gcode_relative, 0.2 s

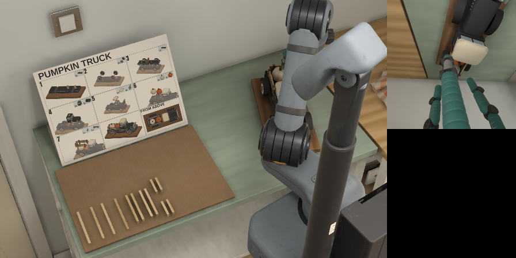R 550 -324 211, 32 -19 -93, -47 82 -33, 71. Base. Camera -516 731 1519, 58 -36 -73, -55 -83 -2

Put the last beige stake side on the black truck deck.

G91 G1 X-14.4 Y9.5 Z18.7 A-2.7 B-5.0 C0.1 S109.9
